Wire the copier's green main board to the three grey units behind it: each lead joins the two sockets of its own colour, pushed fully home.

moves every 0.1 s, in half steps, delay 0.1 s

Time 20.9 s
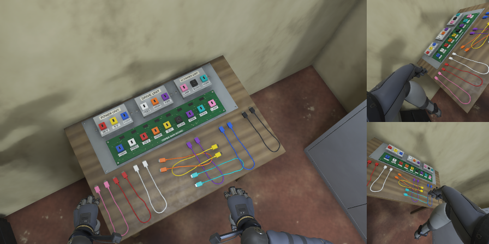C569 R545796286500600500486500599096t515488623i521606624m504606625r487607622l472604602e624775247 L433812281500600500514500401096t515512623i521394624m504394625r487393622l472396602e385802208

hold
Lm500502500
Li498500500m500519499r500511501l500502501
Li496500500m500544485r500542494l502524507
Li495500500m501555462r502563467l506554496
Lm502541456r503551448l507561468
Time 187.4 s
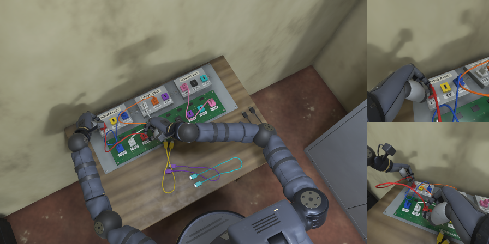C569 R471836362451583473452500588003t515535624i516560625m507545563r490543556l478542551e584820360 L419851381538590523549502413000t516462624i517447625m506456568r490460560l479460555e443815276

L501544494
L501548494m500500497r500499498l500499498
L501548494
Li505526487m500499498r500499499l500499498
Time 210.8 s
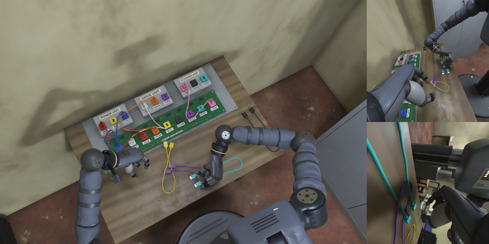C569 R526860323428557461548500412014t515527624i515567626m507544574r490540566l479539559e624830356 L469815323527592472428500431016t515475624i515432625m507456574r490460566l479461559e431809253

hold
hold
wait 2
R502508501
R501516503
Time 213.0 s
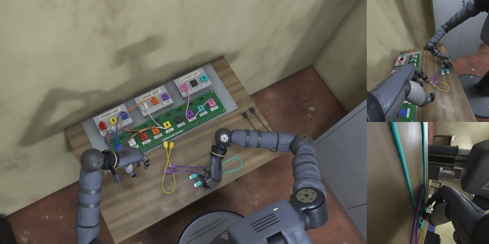C569 R527869323428559462547501412003t515533624i516559626m507544572r490540564l479539557e624833354 L469815323527592472428500430016t515475624i515432625m507456574r490460566l479461559e431809253

Rt504535483i507465481m500500497r500500497l501501498
Rm500500497l501501498
Rm500500497r500500497l501501498
Rm500500497l500500498
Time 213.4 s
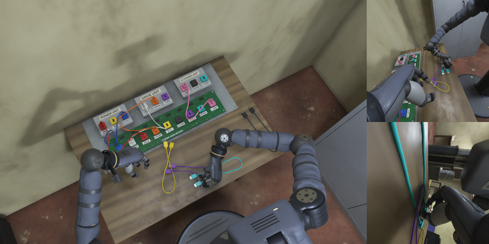C569 R527869323428559462547501412003t514534624i516559626m507544568r490540561l479540555e624833354 L469815323527592472428500430016t515475624i515432625m507456574r490460566l479461559e431809253

R500496500t506534483m500500497r500501497l500500498 L503500499
R500490500 L505500502
R499478502m500500497r500501498l500501498 L509500504
R498464504502500501500 L515498507
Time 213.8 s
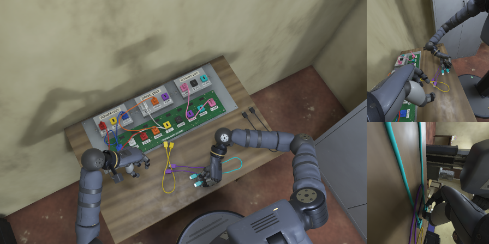C569 R527868323428559462547501412003t515534624i516559626m507544565r490541558l479541553e624833354 L469815323527592472428500430016t515475624i515432625m507456574r490460566l479461559e431809253

R495450506505500502500 L519498511
R491440509512500508500m500501499r499501499e501470518 L523500512
R490432513518500513500e502464521 L523500512
R489428515523498517500e503466519 L523500512
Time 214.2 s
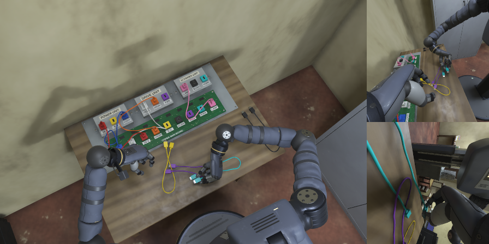C569 R525856325426558467546509412003t515534624i516559626m507545563r490542557l478541551e624829357 L474814325527592471428500431016t515475624i515432625m507456574r490460566l479461559e432809256

R489428515526500520500e503468517 L523500512
R489428515530502522500 L522500510
R489428515529504524500 L524500511
R487428514526506525500 L523498512
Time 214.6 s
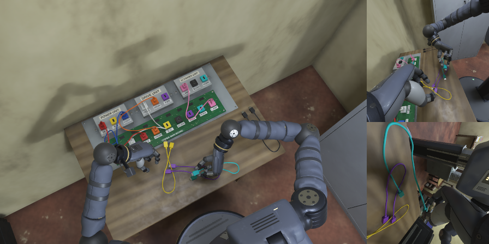C569 R522839329417552479542534416003t515534624i516559626m507545563r490542556l478541551e625821361 L479815328527592471428500431016t515475624i515432625m507456574r490460566l479461559e433810259

R486430516524510524500 L523500512
R488430517522512525500 L523500512
R489430515521512527500e515474505 L521500512
R487430514518514528500e518478504 L521500512
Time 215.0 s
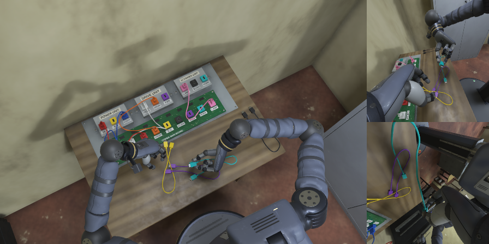C569 R519823333407537494527556422003t515534624i516559626m507545563r490542556l478541551e628816363 L484814331527592471428500430016t515475624i515432625m507456574r490460566l479461559e435810263

R487432514514518528500e517484501 L524500511
R487432514509520528500e515488500 L523500512
R487430514506520531500 L523498512
R486430516501520531500 L523498512
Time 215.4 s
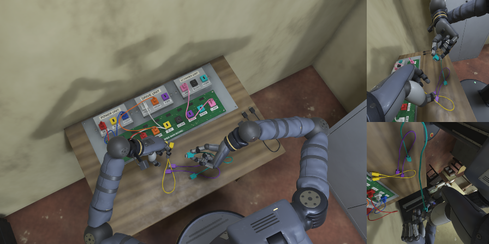C569 R516807337402516510503567426003t515534624i516559626m507545563r490542556l478541551e631811363 L489815334527592471428500430016t515475624i515432625m507456574r490460566l479461559e436810267

R486432516496522529500 L522500510
R485432513490522526500 L521502512
R484430512487522525500 L523500512
R485430515483522523500 L523500512
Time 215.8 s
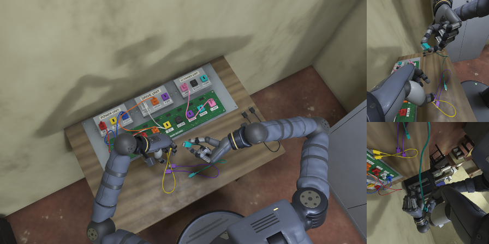C569 R513791341404496527477561424003t515534624i516559626m507545563r490542556l478541551e631810364 L494815336527592471428499430016t515475624i515432625m507456574r490460566l479461559e438811270

R485428515479522522500 L523500512
R485428513477522518500 L521500512
R486424511474520515500 L521500512e505492513
R487418510472520514500 L521500512
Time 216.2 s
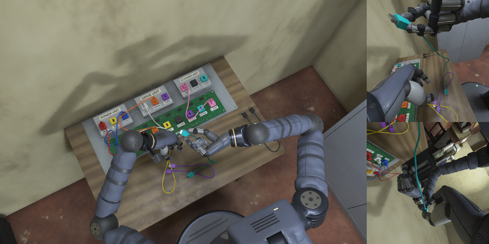C569 R509774345411488544456543421003t515534624i516559626m507545563r490542556l478541551e625809366 L499815339527592471428500431016t515475624i515432625m507456574r490460566l479461559e440811274

R490412507471520511500t507534483r500501499 L524498511
R495404502472520509500 L524500511
R496396498471520507500 L523500512
R497394497469520506500 L523498512
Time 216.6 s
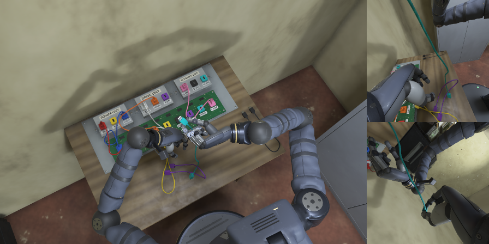C569 R508754347419493559441522422003t516534624i516559626m507545563r490543556l478541551e613801369 L504815342527592471428499431016t515475624i515432625m507456574r490460566l479461559e442810278

R500398496472520505500 L521498512
R499406497474518504500 L520500509502500501500
R499424497479514502500 L516500507
R499448497484510502500 L511500505
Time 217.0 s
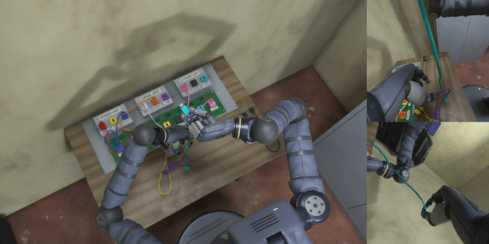C569 R508732347429505570430504428003t518534624i516559626m507545563r490543556l478541551e601782370 L509814344527592472428500431016t515475624i515432625m507456574r490460566l479461559e445809281

R501470498t502534483 L505500502
R502488501497502501500
hold
hold
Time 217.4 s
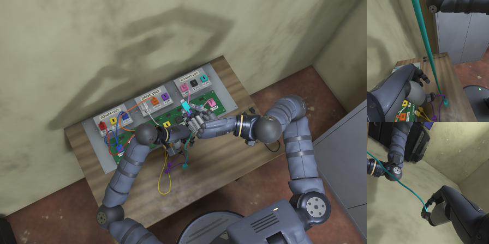C569 R508727347431509572428500431003t517534624i516559626m507545563r490543556l478541551e597775369 L509814345527592472428500431016t515475624i515432625m507456574r490460566l479461559e445809282

L500500500
hold
hold
hold
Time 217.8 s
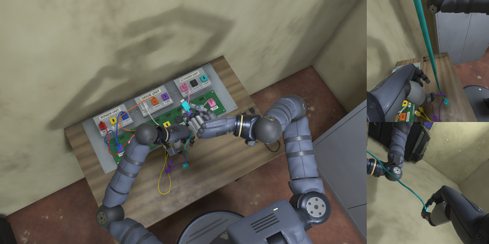C569 R508727347431509572428500431003t517534624i516559626m507545563r490543556l478541551e597775369 L509814345527592472428500431016t515475624i515432625m507456574r490460566l479461559e445809282

R505500502
R513500506
R523500512
R532500516
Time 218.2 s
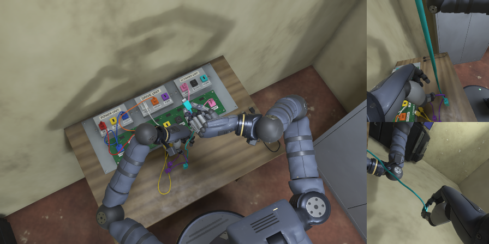C569 R510727348431509572428500431003t517534624i516559626m507545563r490543556l478541551e598775370 L509814345527592472428500431016t515475624i515432625m507456574r490460566l479461559e445809282

R539500520
R544498524
R544500524
R542500523
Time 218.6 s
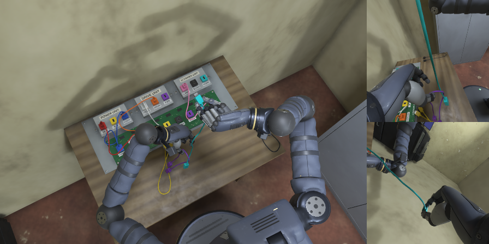C569 R519727353431508572428500431003t517534624i516559626m507545563r490543556l478541551e606778370 L509814345527592472428500431016t515475624i515432625m507456574r490460566l479461559e445809282

R542498523
R542500523
R541500521t502534484
R536498518
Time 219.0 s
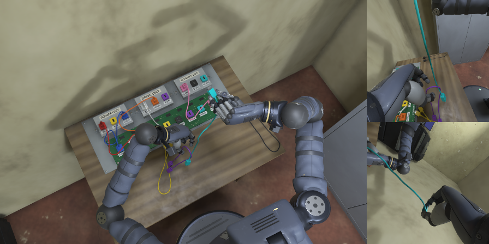C569 R528727358431508572428500431003t517534624i516559626m507545563r490543556l478541551e615782370 L509814345527592472428500431016t515475624i515432625m507456574r490460566l479461559e445809282

R525500513
R514500508
hold
R502500501
